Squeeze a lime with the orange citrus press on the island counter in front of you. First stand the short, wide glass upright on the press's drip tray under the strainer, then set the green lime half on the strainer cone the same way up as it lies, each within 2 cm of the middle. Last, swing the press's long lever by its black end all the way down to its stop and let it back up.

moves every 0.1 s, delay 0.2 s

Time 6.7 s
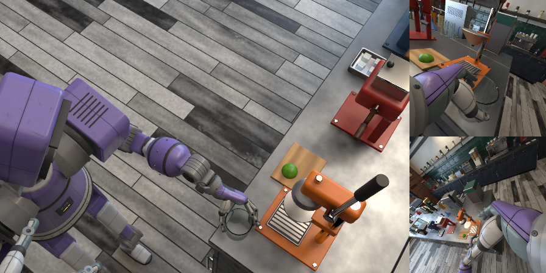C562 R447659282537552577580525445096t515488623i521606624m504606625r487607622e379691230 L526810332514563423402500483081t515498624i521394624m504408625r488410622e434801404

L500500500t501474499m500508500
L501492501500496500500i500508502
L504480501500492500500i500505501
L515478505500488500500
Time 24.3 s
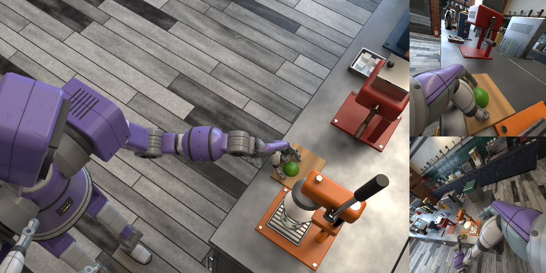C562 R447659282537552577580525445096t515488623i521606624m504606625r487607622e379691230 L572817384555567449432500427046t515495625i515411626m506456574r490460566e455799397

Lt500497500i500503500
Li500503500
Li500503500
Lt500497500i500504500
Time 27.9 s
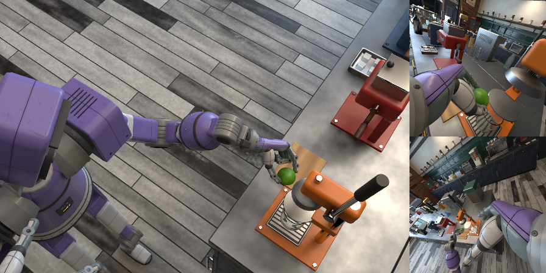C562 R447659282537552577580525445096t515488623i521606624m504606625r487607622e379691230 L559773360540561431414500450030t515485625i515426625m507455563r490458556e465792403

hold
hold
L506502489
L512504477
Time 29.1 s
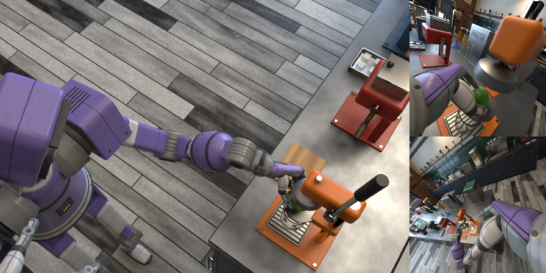C562 R447659282537552577580525445096t515488623i521606624m504606625r487607622e379691230 L568776340539561431413499451030t515485625i515426625m507455563r490458556e473792389

hold
L500500501t500493499i501506499
L500499501t499500500i500501500
Lt500501500i500499500
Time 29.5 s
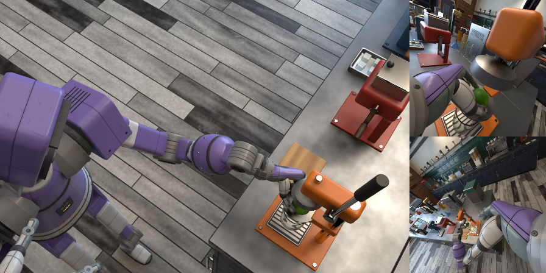C562 R447659282537552577580525445096t515488623i521606624m504606625r487607622e379691230 L568777339539560431413500451030t515485625i515426625m507455563r490458556e473792389

L499498502t500502500i500498500
L496496508t501502500i500498500e498499510
L492493516t500502500i500498500
L487489524t500507500i500491500m500501504r500501503
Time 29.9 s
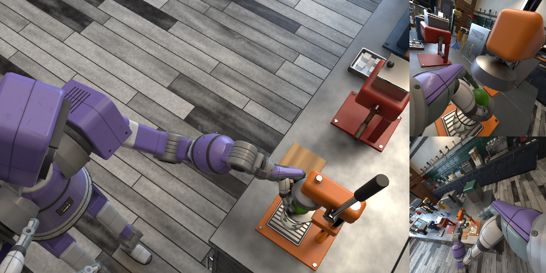C562 R447659282537552577580525446096t515488623i521606624m504606625r487607622e379691230 L568776340539560431413500451033t515488625i515424625m507455563r490458556e473792391

L483485530t500511500i500486500m500500506r500501505
L482481532t500515500i500482500m500500506r500501505
L483480529t500510500m500500506r500501506
L486481525m500501505r500501505
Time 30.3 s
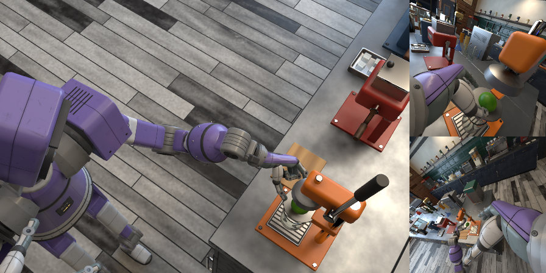C562 R447659282537552577580525446096t515488623i521606624m504606625r487607622e379691230 L562771351540560431413500450046t515496625i515413626m507456568r490459560e469791399

L489484519
L494490511
L498497504
Lm500500501
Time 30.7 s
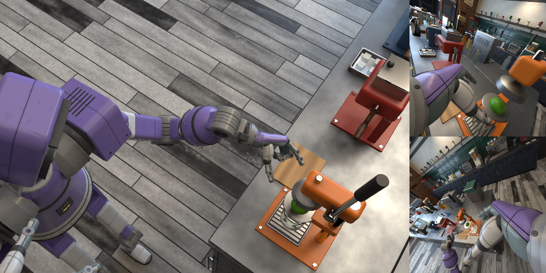C562 R447659282537552577580525446096t515488623i521606624m504606625r487607622e379691230 L556763361539560431413500450058t515504625i515403626m507457573r490460565e469789404

hold
hold
Lt500501500i501499500m499500504r500500501
Lt500503499i503496499m499497520r500502513
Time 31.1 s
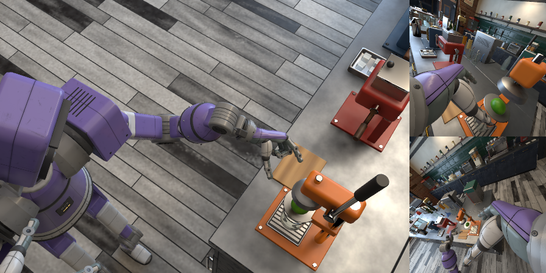C562 R447659282537552577580525445096t515488623i521606624m504606625r487607622e379691230 L556763361539560431413500451058t515504625i515403626m507457574r490460566e469789405

Lt500506499i505493499m498476542r498490539
Lt500507499i505492499m498445545r497454554
Lt500506499m499447530r496436542
Lm500461510r499450519
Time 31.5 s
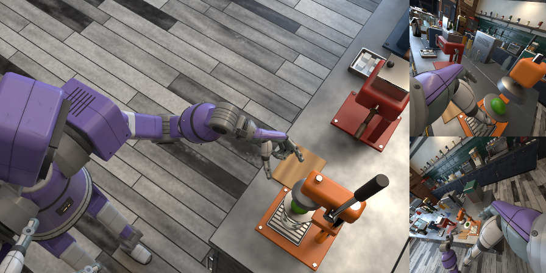C562 R447659282537552577580525445096t515488623i521606624m504606625r487607622e379691230 L556763361539560431413500451070t515508624i519398625m505447606r490459592e469789405

Lm500481500r501471500
Lr501488498
L501498500t500498501i500506502m500503500r500499498
L505487498500501500500t500492501i500512501m500512500r500509499
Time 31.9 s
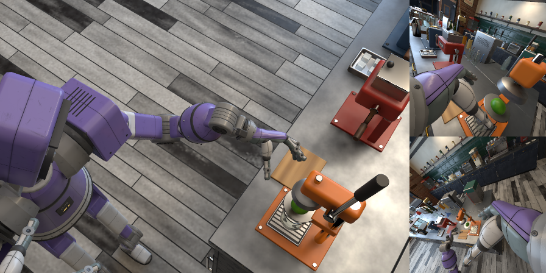C562 R447659282537552577580525445096t515488623i521606624m504606625r487607622e379691230 L556763361539560431413500451096t515512623i521394624m504396626r487398623e469789405

L510473495500502500500t500489501i500514501r500511500
L514461492500502500500t500486501i500510500m500511500r500512500
L516454491500503499500i500509500m500512500r500513500
L518449489499503499500i500511500m500512500r500512500
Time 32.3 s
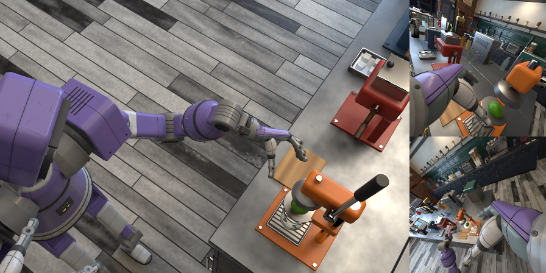C562 R447659282537552577580525445096t515488623i521606624m504606625r487607622e379691230 L559755360538560430412500452083t515505624i521408626m504406625r488405621e478783404

L517449488499503500500t500497498i500510500m500506500r500505500
L516447486499504500500t500493500i500503500m500505500r500505500
L516448484500504499500t500494500m500501500r500503500
L514450482500503499500t500497500i500503499m500503499
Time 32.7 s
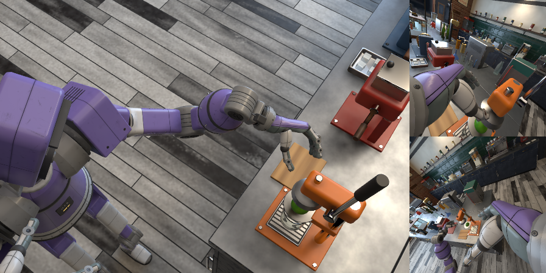C562 R447659282537552577580525445096t515488623i521606624m504606625r487607622e379691230 L566734355535560428410499456061t515495625i521419626m504417625r488417622e493766400

L513451480499502499500t500501500i500502500m500502500
L511451475499502499500t500496500i500502500
L509453471500503499500
L507455467499503499500t500496500
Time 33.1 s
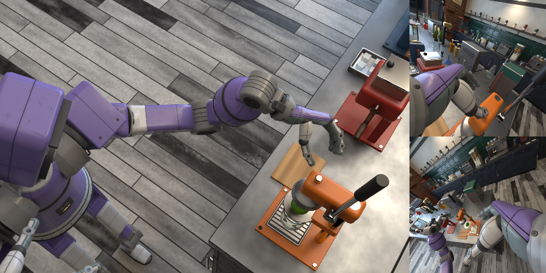C562 R447659282537552577580525445096t515488623i521606624m504606625r487607622e379691230 L572712347531559426408500461055t515491625i521420625m504420625r488420622e504747391

L506457465499503499500i500502500
L507464462t500499500i500501500
L509472461500502499500
L511485462i500499500
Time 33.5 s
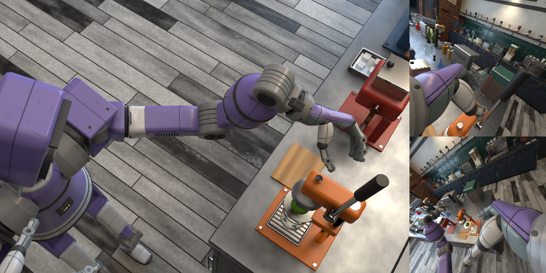C562 R447659282537552577580525445096t515488623i521606624m504606625r487607622e379691230 L575693333528559424406500465051t515487625i521421626m504421625r488420622e507729377

L511495465
L510500471
L508501478
L504501488
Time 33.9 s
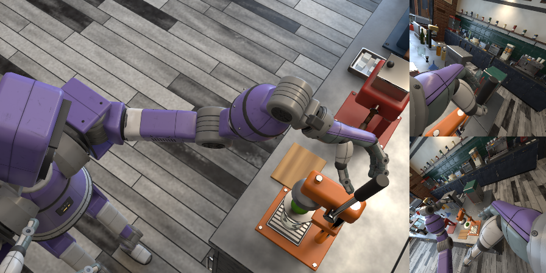C562 R447659282537552577580525445096t515488623i521606624m504606625r487607622e379691230 L580688317527560424406500466050t515486625i521421626m504421625r488420622e506721366

hold
hold
hold
L499500500499500500500t500497500i500503500m500503500r500503500
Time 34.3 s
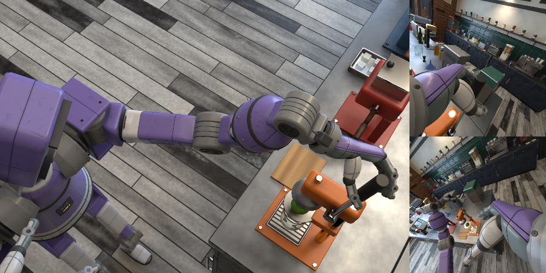C562 R447659282537552577580525445096t515488623i521606624m504606625r487607622e379691230 L581688313527559424406500466050t515486625i521421626m504421625r488420622e506721364

L498500500t500495500i500505500m500505500r500505500
L498500501i500505500m500505500r500505500
L498500501500500499500t500495500i500506500m500505500r500505500
L498500501t500495500i500506500m500505500r500505500
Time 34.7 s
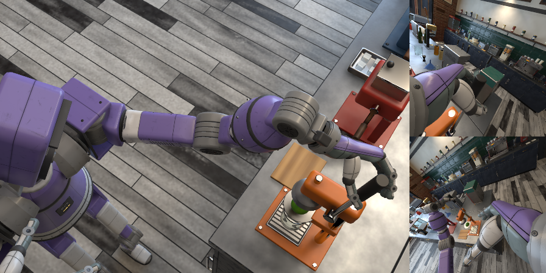C562 R447659282537552577580525445096t515488623i521606624m504606625r487607622e379691230 L581688313528558424406500466044t515483625i521424626m504424625r488423622e506721365

L498501500t500495500i500506500m500505500r500505500
L497500500499500499500t500495500i500506500m500505500r500505500
L496500501t500495500i500506500m500505500r500505500
L492499505497500497500t500494500i500506500m500505500r500501500
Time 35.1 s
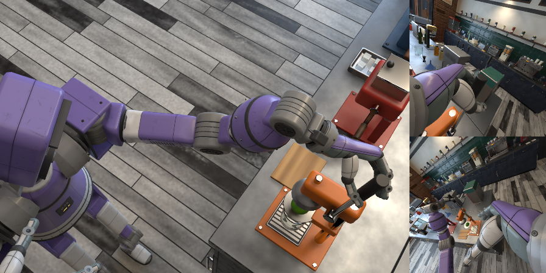C562 R447659282537552577580525445096t515488623i521606624m504606625r487607622e379691230 L580688313528558424406501466032t515478625i521431626m504430625r488429622e506723365

L487500508495500494500t500494500i500506500m500500499e503521514
L480501513493500491500t500494500i500506500r500500499
L474502517491500488500t500494499i500501499
L471505521489500485500t500494499
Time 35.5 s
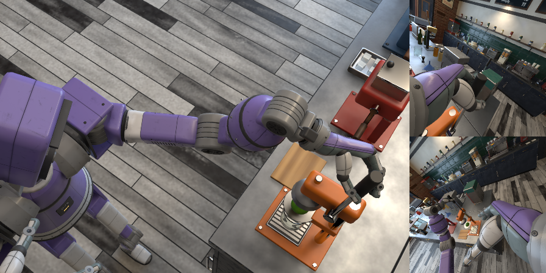C562 R447659282537552577580525445096t515488623i521606624m504606625r487607622e379691230 L576687316532552421406506465021t515471625i521437626m504433625r487429622e507732371

L469508521488501484500t500495499
L469510522488501484500m500499501r500500501
L470512521489501485500t499498500i500499500r500500501
L471516521489500485500t499498500r500501500
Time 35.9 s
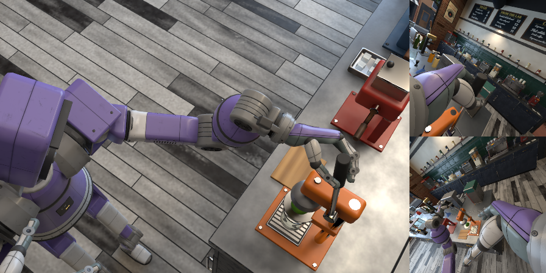C562 R447659282537552577580525446096t515488623i521606624m504606625r487607622e379691230 L564689324542530414409521463015t516465624i521437625m504431625r487428621e503753382

L472518520488500484500r500501499
L473521518488501484500t500498500r500501499
L474523518488501484500t500498500
L476526517488500484500i500501500r500501500
